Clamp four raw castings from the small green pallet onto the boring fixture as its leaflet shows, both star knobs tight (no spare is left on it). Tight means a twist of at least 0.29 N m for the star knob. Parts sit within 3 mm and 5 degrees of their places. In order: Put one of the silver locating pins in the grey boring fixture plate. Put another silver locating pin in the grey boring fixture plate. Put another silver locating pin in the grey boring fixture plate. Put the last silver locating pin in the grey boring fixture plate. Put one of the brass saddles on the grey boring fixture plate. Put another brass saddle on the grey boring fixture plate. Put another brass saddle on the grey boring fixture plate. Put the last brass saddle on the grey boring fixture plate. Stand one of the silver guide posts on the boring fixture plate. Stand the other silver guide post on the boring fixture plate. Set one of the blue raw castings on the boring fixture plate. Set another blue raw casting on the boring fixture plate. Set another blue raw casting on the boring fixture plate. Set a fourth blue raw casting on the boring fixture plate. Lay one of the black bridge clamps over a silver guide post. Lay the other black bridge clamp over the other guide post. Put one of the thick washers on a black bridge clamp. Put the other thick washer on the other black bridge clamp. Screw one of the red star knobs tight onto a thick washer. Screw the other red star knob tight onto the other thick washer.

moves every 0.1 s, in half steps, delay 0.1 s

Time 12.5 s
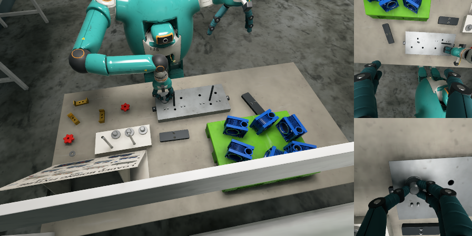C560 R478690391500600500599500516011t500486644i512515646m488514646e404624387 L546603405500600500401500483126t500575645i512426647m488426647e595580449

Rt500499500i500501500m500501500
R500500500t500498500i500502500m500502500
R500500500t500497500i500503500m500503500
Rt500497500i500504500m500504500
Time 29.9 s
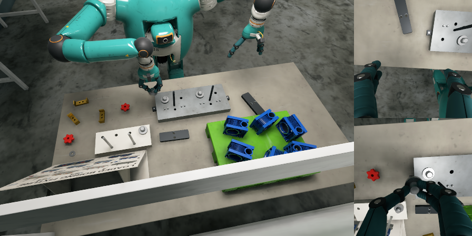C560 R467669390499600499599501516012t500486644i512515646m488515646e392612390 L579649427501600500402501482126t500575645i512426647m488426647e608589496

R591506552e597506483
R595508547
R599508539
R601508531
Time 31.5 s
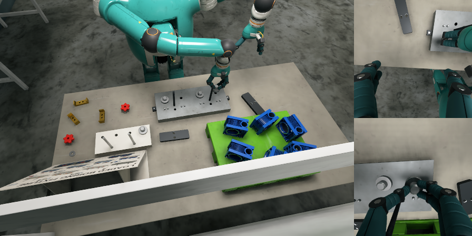C560 R546683403499600500599501516011t500486644i512515646m488515646e472619410 L579649427501600500402501482126t500575645i512426647m488426647e608589496

hold
hold
R500506500t500529483i500473487m500475488
R500514500
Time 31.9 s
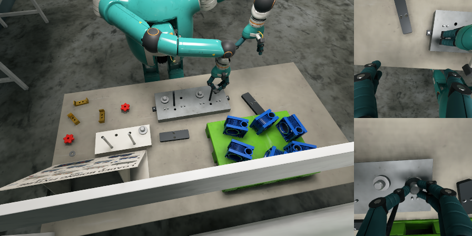C560 R547684402500600500599500516011t500486644i512515646m488515646e473620411 L579649427501600500402501482126t500575645i512426647m488426647e608589496

R500516500
R500516500
R500520500
R500522500
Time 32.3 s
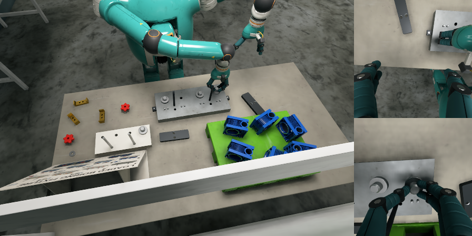C560 R547688402500600500599500516011t500486644i512515646m488514646e473622411 L579649427501600500402501482126t500575645i512426647m488426647e608589496

R500514500
hold
hold
Rt500523489i500479491m500481492
Rt500508497i500493498m500493498
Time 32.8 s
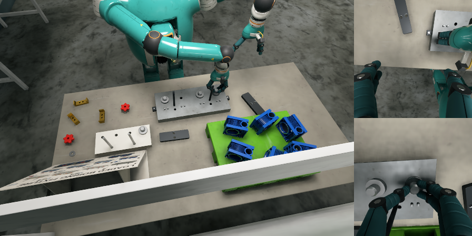C560 R547690402500600500599500516011t500486644i512515646m488514646e473624412 L579649427501600500402501482126t500575645i512426647m488426647e608589496

R500500500t500499500i500501500m500501500
Rt500498500i500502500m500502500
Rt500498500i500503500m500503500
Rt500497500i500504500m500504500
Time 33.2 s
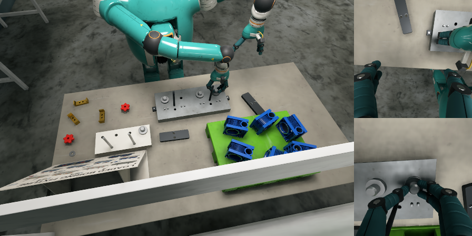C560 R547690402500600500599500516016t500483645i512517646m488516646e473624412 L579649427501600500402501482126t500575645i512426647m488426647e608589496

Rt500493500i500507500m500507500
Rt500493500i500505500
hold
hold
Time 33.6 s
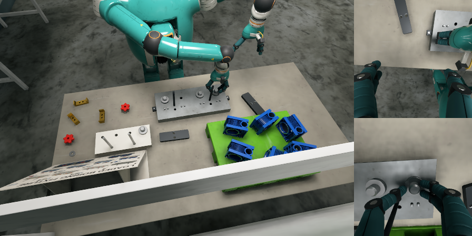C560 R547690402500600500599500516028t500477645i512523646m488522646e473624412 L579649427501600500402501482126t500575645i512426647m488426647e608589496

hold
R500496500t500498500i500502500m500502500
R500478500
R499454498
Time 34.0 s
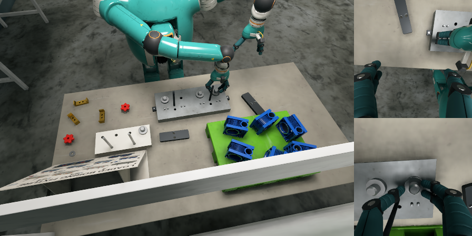C560 R547689403500600500599500516033t500474645i512525647m488525646e473624412 L579649427501600500402501482126t500575645i512426647m488426647e608589496

R495428496t500499500
R488410493e486446483
R474404486e473442475
R458410477e460448466
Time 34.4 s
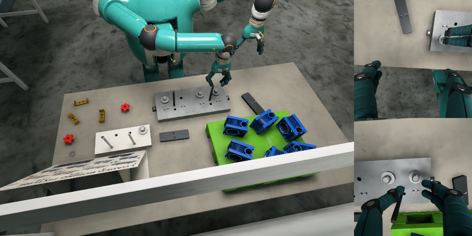C560 R545672401500600499599500516035t500473645i512526647m488526646e471616409 L579649427501600500402501482126t500575645i512426647m488426647e608589496

R440426465e444462456
R428444457e432472452
R417464452
R412480448
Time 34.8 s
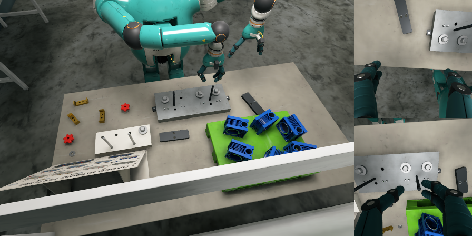C560 R531658394500600499599500516035t500473645i512526647m488526646e459607400 L579649427501600500402501482126t500575645i512426647m488426647e608589495

R409496448
R409506448
R411514447
R411520447e416510479
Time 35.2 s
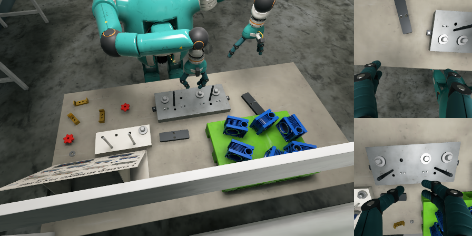C560 R511657382500600499599500516035t500473645i512526647m488526646e440607391 L579649427501600500402501482126t500575645i512426647m488426647e608589496

R412524448e417510484
R412528448e420514489
R412530448
R412528448
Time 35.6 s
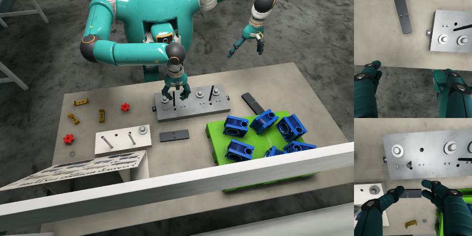C560 R492663371500600500599500516035t500473645i512526647m488526646e422610387 L579649427501600500402501482126t500575645i512426647m488426647e608589496

R413532450
R413534450
R413536450
R416538451
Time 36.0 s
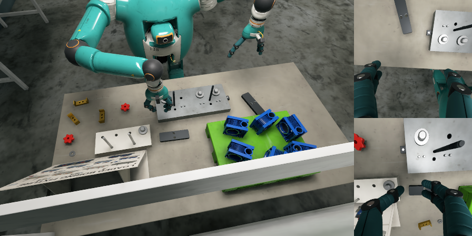C560 R473670360500600500599500516035t500473645i512526647m488526646e406614387 L579649427501600500402501482126t500575645i512426647m488426647e608589496

R419542451e449512510
R424546455
R442546467
R462542480
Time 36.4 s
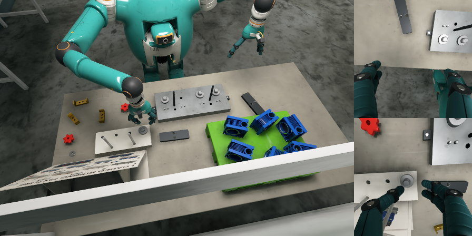C560 R456679349500600500599500516035t500473645i512526647m488526646e395618389 L579649427501600500402501482126t500575645i512426647m488426647e608589496

R483524490
hold
R501500502
hold
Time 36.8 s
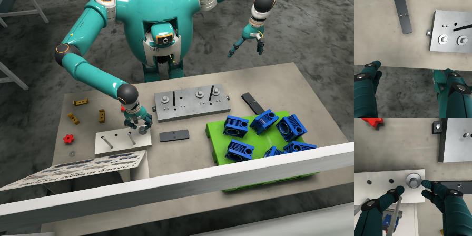C560 R453684347500600500599500516035t500473645i512526647m488526646e392621390 L579649427501600500402501482126t500575645i512426647m488426647e608589496

R500504500
R500516500
R501528502t500504500i500496500m500497500
R501532502i500495500m500496500
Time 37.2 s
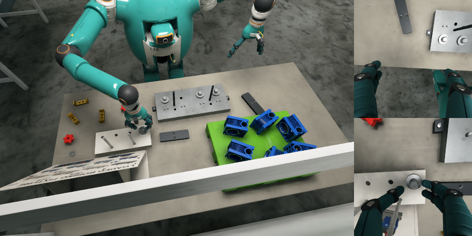C560 R453686348500600500599500516035t500473645i512526647m488526646e392621390 L579649427501600500402501482126t500575645i512426647m488426647e608589496

R502528499t500504500i500495500m500496500
R500516500t500504500i500495500m500496500
Rt500504500i500495500m500496500
R500500500t500504500i500495500m500496500
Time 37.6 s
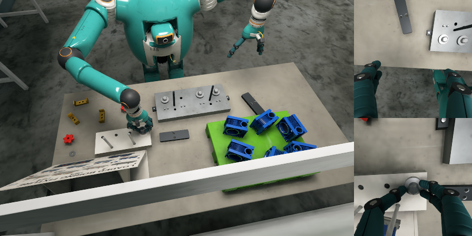C560 R453691348500600500599500516024t500479645i512520647m488521646e393624390 L579649427501600500402501482126t500575645i512426647m488426647e608589496

Rt500504500i500495500m500496500
Rt500504500i500495500m500496500
Rt500499500i500495500m500496500
Rt500499500i500500499m500496500
Rt500501500i500498499m500501500
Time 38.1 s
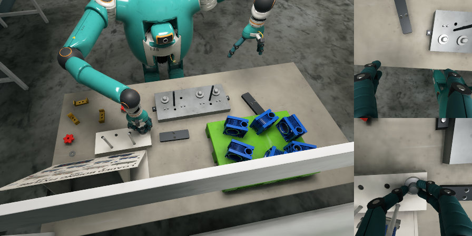C560 R453691348500600500599500516017t500482646i512515647m488516646e393624390 L579649427501600500402501482126t500575645i512426647m488426647e608589496

Rt500515495i500490496m500493497
Rt500526488i500481492m500484493
Ri500481492m500483493
Ri500480492m500482493
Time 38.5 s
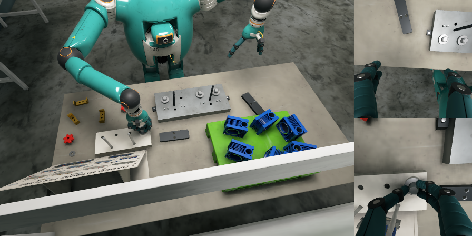C560 R453691348500600500599500516013t500484645i512514646m488515646e393624390 L579649427501600500402501482126t500575645i512426647m488426647e608589496

hold
Rm500482492
Rt500523488i500480491m500481492
hold
Rt500524487i500479490
Rt500525487m500480491
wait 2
R500480500
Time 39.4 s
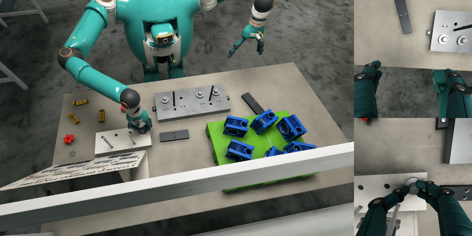C560 R453691348500600500599500516012t500485645i512513646m488515646e393624390 L579649427501600500402501482126t500575645i512426647m488426647e608589496

R500458500
R500442500t500526486i500478489m500479490 L500500500
R506436506t500527485i500476489m500478490
R521424520t500530482i500474487m500475488
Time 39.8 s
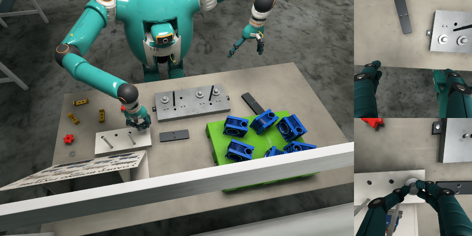C560 R453682348500600500599500516012t500485645i512513646m488515646e392621390 L579649427501600500402501482126t500575645i512426647m488426647e608589496

R536416536e512454497
R548418550e521454495
R559426559e529460493
R565438565
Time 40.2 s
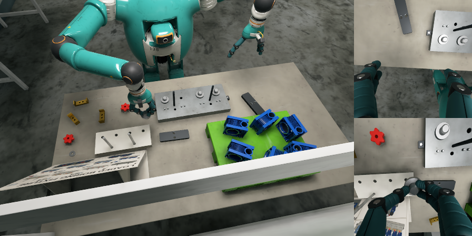C560 R461664357500600499599500516011t500485644i512513646m488515646e394612389 L579649427501600500402501482126t500575645i512426647m488426647e608588496

R567442568
R570444571
R574452573
R575464575
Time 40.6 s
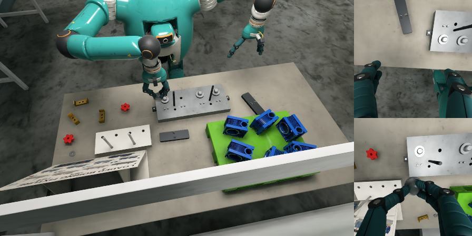C560 R476652372499600499599501516011t500485644i512513646m488515646e403606387 L579649427501600500402501482126t500575645i512426647m488426647e608589496

R575482575
R572512572e565496500
R566542566
R552572552
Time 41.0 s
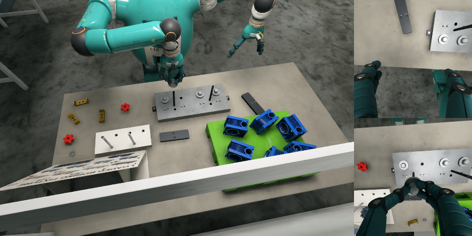C560 R492651388499600499599501516011t500485644i512513646m488515646e417603387 L579649427501600500402501482126t500575645i512426647m488426647e608589495

R536594536
R523604523
R512604514
R506588506
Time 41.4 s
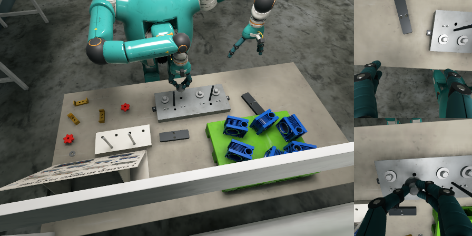C560 R499672395499600500599501516011t500485644i512513646m488515646e426613387 L579649427501600500402501482126t500575645i512426647m488426647e608589495

R504564502
R501534502
hold
hold
